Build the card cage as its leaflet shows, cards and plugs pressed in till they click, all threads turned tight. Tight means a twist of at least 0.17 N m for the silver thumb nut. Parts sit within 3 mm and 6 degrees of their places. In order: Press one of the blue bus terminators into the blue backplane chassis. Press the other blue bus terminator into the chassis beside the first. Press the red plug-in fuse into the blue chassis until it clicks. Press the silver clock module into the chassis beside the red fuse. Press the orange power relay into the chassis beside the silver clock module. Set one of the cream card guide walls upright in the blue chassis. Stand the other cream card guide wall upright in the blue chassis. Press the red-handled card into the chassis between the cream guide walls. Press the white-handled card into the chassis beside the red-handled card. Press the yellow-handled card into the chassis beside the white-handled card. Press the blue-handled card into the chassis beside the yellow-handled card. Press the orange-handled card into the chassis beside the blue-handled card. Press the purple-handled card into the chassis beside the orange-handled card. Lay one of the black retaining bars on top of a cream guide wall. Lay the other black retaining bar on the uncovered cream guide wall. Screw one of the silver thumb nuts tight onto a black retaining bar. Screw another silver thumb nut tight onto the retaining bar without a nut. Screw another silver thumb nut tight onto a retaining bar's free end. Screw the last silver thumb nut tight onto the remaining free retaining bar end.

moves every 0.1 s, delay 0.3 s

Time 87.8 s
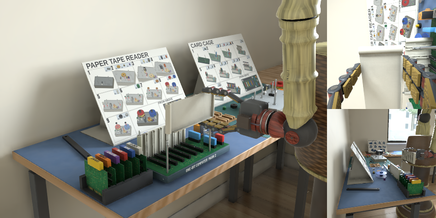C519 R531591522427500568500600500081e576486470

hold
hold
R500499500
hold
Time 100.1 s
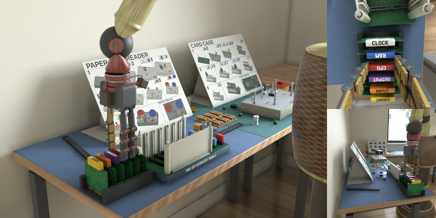C519 R470609491499600499570500428052e534455500

R502455500
R504448502
R508445504
R518452512500499499500
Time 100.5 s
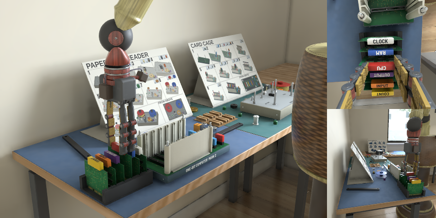C519 R470603491499600499570500428052e536450501

R532463521501498499500
R542474528501498499500
R544479530501498499500
R541492528
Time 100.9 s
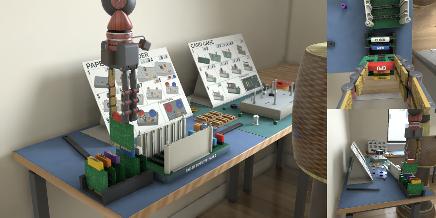C519 R473582493499600499570500429052e546434503

R534507523501499498500
R521518514
R509521506501499499500
R502515501
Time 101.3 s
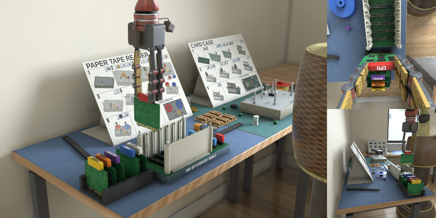C519 R490574505499600499572500431052e556422509

R502506500
hold
hold
hold
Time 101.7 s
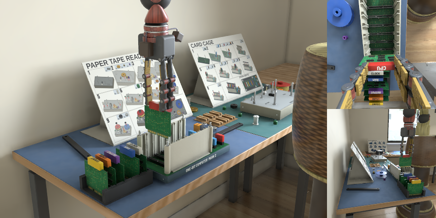C519 R495583509501600500573500431052e554425510

hold
R501503500e490504500
R502507500499500500500
R502508500
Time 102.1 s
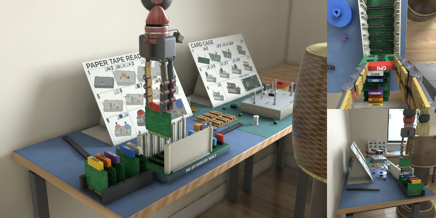C519 R495582509501600500573500431052e554425511

R503509501
R501508500
R502511500
R502518500
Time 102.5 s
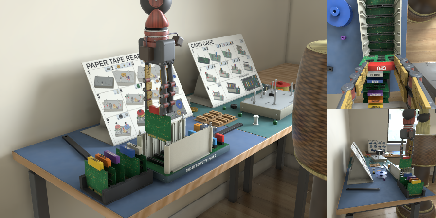C519 R495585509501600500573499431052e551426511

R501523500
R501523500
R501519500
R501513500
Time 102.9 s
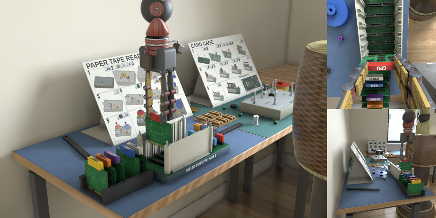C519 R496593509501600499573499431052e546432511

R502509500
R502507500
R502507500
R501509500
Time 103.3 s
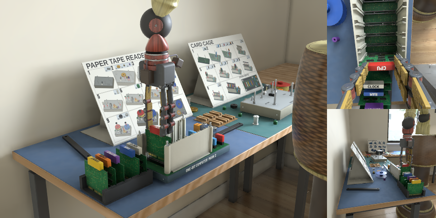C519 R495600509501600499573499431052e543437511

R501513501
R502515501
R502517501
R501514501
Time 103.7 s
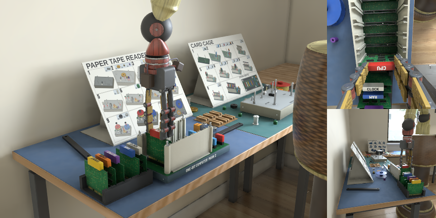C519 R495603509501600500573499431052e542440511

R501514502
R502514501
R503513500
R503508500
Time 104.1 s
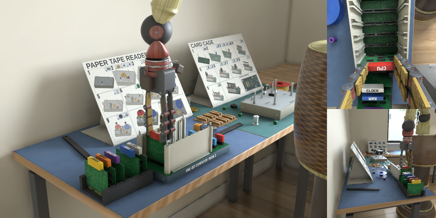C519 R495604508501600499573499431052e541441511

R502503501
R502502501
hold
hold
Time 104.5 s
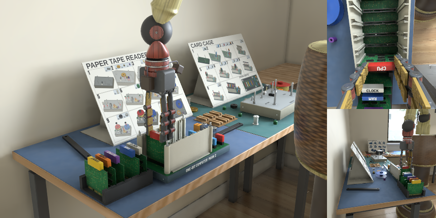C519 R495604508501600499573499431052e541441511

R501500501
R501498501
R501497501
hold
hold
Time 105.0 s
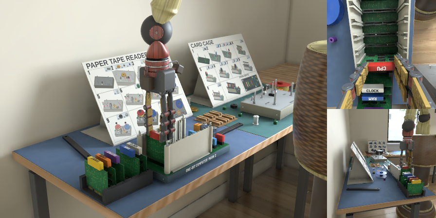C519 R495604508501600499573499431052e542440511

R501498501
R501498501500500500510
R501499501500500500508
hold
hold
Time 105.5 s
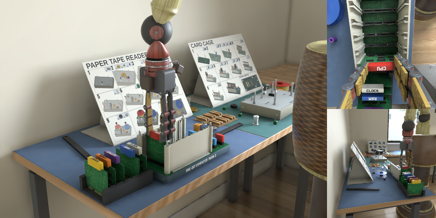C519 R495604508500600499573499431052e542440511

hold
hold
R502496499
R502490500
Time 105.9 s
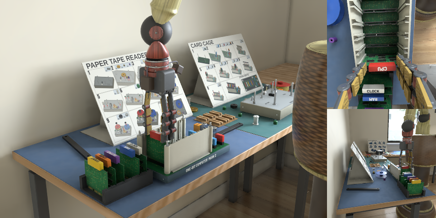C519 R495604509501600499573499431060e542440511

R501482500
R501473499
R500468495500501500505
R498470488501503500500
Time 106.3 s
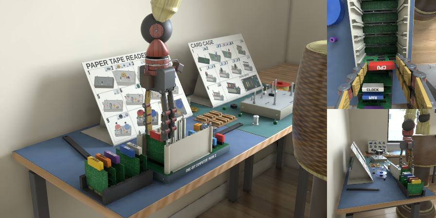C519 R495601509501600499573499431060e543437511

R495477482501503501500
R495491483500502500500
R497503489499502500500
R500506497
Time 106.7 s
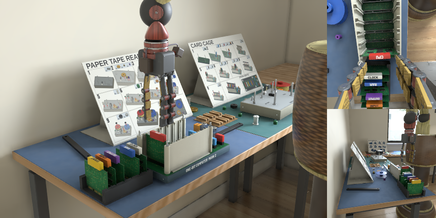C519 R494591505500600500571500430060e548431509

R501501500
hold
hold
hold
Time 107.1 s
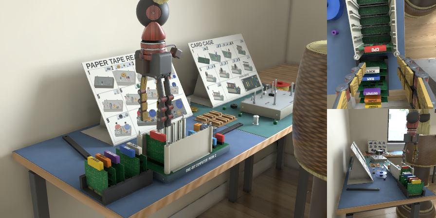C519 R493591501500600499569500428065e548431506

hold
hold
hold
hold
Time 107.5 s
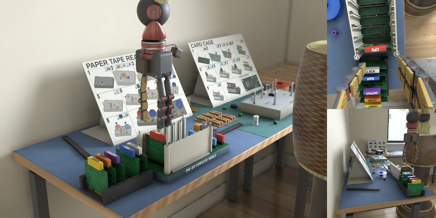C519 R493591501500600499569500428065e548431506

B503502500
B510509500
B518517500
B523522500
B522521500
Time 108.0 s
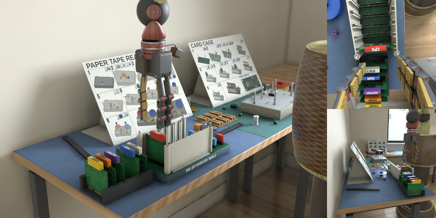C519 R492591501499600499569500428065e546431506

B516515499
hold
hold
hold
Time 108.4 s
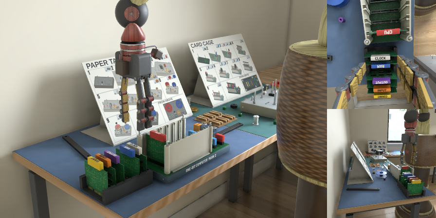C519 R477592500501600499569499428065e534431505

hold
hold
hold
hold
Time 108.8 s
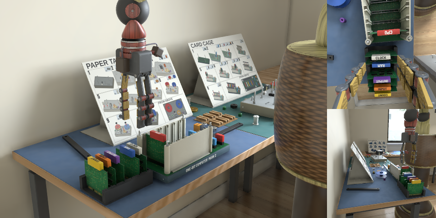C519 R480590501499600499569500428065e534431505

hold
hold
hold
R501505500
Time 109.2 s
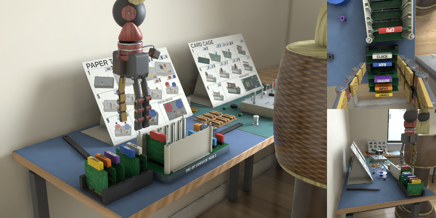C519 R479591500500600499569500428065e534431505

R500511499
R501514499
R501512500
R502507500
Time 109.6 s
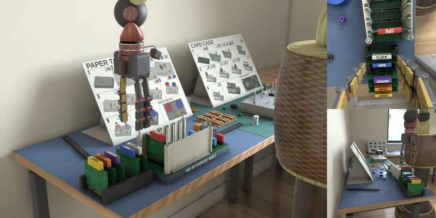C519 R479594500500600499569500428065e532433505

hold
R502498500
hold
R502500500
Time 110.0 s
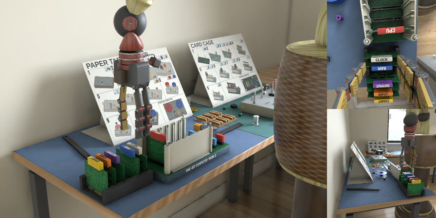C519 R479597500500600499569500428065e531436505

R502508500501499500500
R502516500
R502520500
R502518500
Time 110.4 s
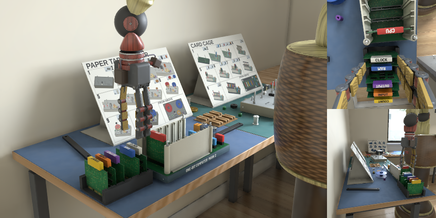C519 R479599500500600500570500428065e530437505

R502515500
R501512500
R501507500
hold
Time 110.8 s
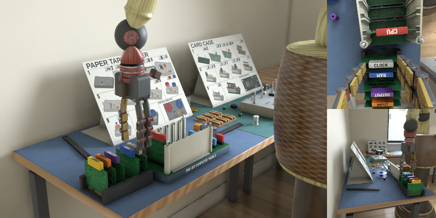C519 R479607500500600500570500429065e526443504

hold
hold
hold
R501498500500500500460
R501498500500500500460
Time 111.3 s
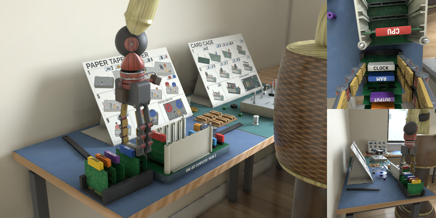C519 R479609500500600500570500429065e525445504

R502498500500500500460
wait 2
R501498501500500500460
R501498501500500500460
R501498500500500500490
R501498500500500500490
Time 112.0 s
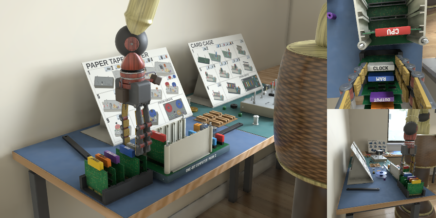C519 R479609500500600500570500429053e525445504

R501498500500500500490
R501496500
R502487500
R502475500
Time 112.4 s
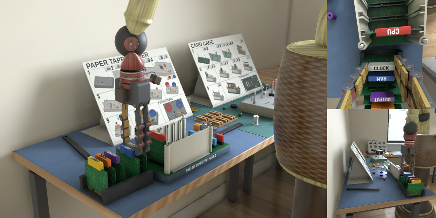C519 R479609500500600500570500429052e525445504

R502461500
R502451500
R501444500500501500500
R501445500500504500500
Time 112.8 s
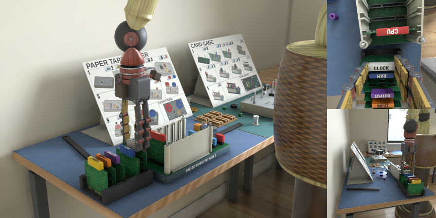C519 R479603500500600500570500429052e529438504

R501461500500513499500
R502479501500523499500
R502489501500529499500
R502489501500530500500
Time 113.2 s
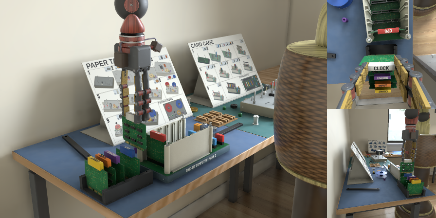C519 R479582500499600500567500426052e540424505

R504490502500530500500
R506491503500530500500
R507493503500530500500
R507494504500530500500
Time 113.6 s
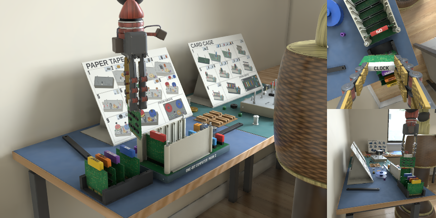C519 R480577500501600500532500405052e542422506

R508496504500530500500
R508497504500530500500
R508497504500530500500
R507497505500530501500
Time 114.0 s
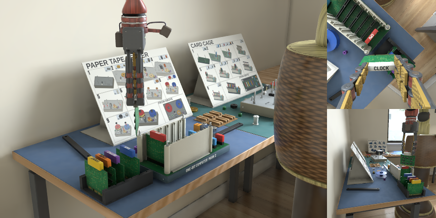C519 R482575502501600500489500401052e544420506

R507497505500529501500
R508497504500529500500
R507497504500530500500
R507497504500530500500
